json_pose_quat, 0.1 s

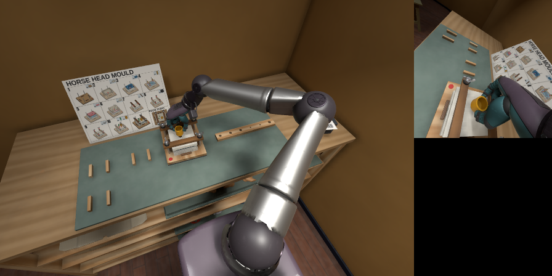R 558 69 138, -2 -4 -100, 37 93 -4, 17, tips 15 25 124, 15 68 125, 7 45 63, -10 42 56, -22 42 51. Base. Camera 14 128 751, 59 -20 -78, -32 -95 0
{"arm": {"position": [0.558, 0.069, 0.138], "rotation": [0.008, -0.187, -0.982, 0.020], "gripper": 0.017, "thumb": [0.015, 0.025, 0.124], "index": [0.015, 0.068, 0.125], "middle": [0.007, 0.045, 0.063], "ring": [-0.010, 0.042, 0.056], "little": [-0.022, 0.042, 0.051]}, "base": [0.000, 0.000, 0.000]}

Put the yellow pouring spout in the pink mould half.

{"arm": {"position": [0.560, 0.072, 0.132], "rotation": [0.020, -0.186, -0.979, 0.076], "gripper": 0.001, "thumb": [0.016, 0.033, 0.122], "index": [0.016, 0.059, 0.123], "ring": [-0.011, 0.043, 0.056]}}
